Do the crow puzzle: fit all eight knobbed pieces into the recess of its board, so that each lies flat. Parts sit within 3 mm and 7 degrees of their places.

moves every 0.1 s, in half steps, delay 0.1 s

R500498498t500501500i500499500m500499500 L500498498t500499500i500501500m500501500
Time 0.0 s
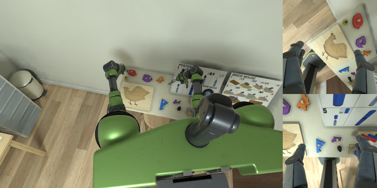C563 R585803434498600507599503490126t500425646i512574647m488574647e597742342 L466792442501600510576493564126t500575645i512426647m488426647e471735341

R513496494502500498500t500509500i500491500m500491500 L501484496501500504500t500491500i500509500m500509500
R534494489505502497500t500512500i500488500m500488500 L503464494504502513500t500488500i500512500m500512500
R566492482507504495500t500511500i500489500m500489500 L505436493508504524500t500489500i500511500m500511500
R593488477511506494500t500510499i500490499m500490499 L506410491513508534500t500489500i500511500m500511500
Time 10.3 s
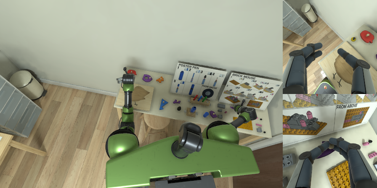C563 R724836402550573546584471454002t500491645i512506644m488514647e637790324 L468795439446577535577527557039t500529645i512473646m488473646e484792335

R404420505500498498500
R392426505498498498500
R386434504
R380440505500498498500
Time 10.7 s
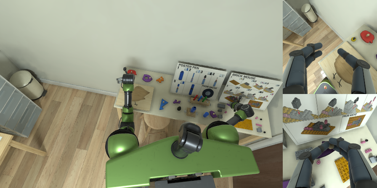C563 R709824403551573547584470455002t500491645i512506644m488514647e627796321 L467795439446577535577527557039t500529645i512473646m488473646e484792335

R376448504500498498500
R371456505500498498500
R371462505500498498500
R369470505500498498500
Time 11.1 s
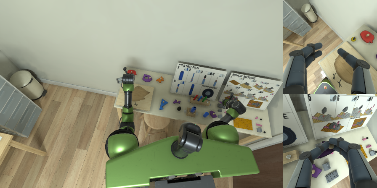C563 R688814405551572547584468456002t500491645i512506644m488514647e615801317 L467795439446577535577527557039t500529645i512473646m488473646e484792335

R369474505500498498500
R368478505500498498500
R368482505500498498500
R366486505498498498500
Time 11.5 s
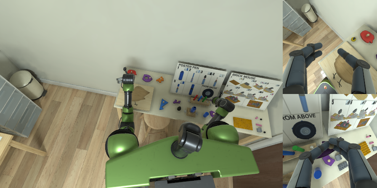C563 R666810406552571547584467457002t500491645i512506644m488514647e605804312 L467795439446577535577527557039t500529645i512473646m488473646e484792335

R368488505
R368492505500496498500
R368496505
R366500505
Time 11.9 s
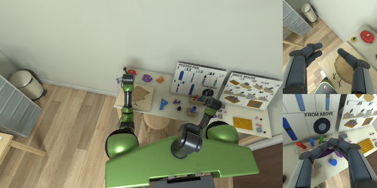C563 R643808407553571547584465458002t500491645i512506644m488514647e597805306 L467795439446577535577527557039t500529645i512473646m488473646e484792335

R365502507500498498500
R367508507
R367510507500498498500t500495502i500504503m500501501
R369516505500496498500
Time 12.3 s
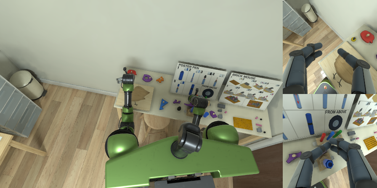C563 R620809409553570547584464459000t500495643i512506644m488506645e594805301 L467795439446577535577527557039t500529645i512473646m488473646e484792335

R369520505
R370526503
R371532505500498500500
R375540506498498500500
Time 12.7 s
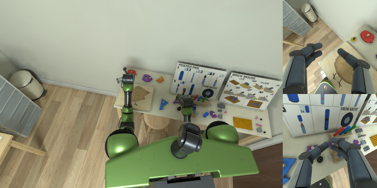C563 R598812410554570548584463460004t500489646i512510647m488510646e593805300 L467795439446577535577527557039t500529645i512473646m488473646e484792335

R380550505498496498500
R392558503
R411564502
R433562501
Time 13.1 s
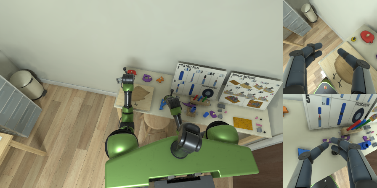C563 R577820412554569548584461461004t500489646i512510647m488510646e591805303 L467796439446577535577527557039t500529645i512473646m488473646e484792335

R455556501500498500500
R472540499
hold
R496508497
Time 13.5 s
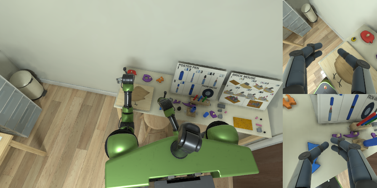C563 R568830412554569548584461462004t500489646i512510647m488510646e590805304 L467796439446577535577527557039t500529645i512473646m488473646e484792335

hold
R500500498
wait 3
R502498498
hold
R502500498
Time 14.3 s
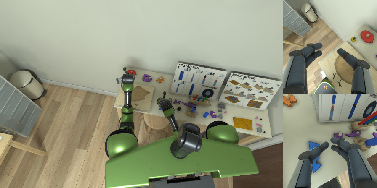C563 R567831412554569548584461462004t500489646i512510647m488510646e590805303 L467796439446577535577527557039t500529645i512473646m488473646e484792335

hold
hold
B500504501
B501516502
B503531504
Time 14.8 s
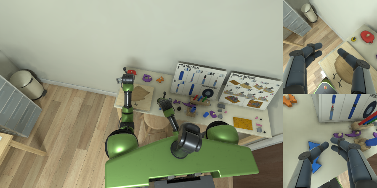C563 R567831412554569548584461462004t500489646i512510647m488510646e590805303 L467795439446577535577528557039t500529645i512473646m488473646e483792334

B504544506
B504551507
B504551507
R502498498 B503543506
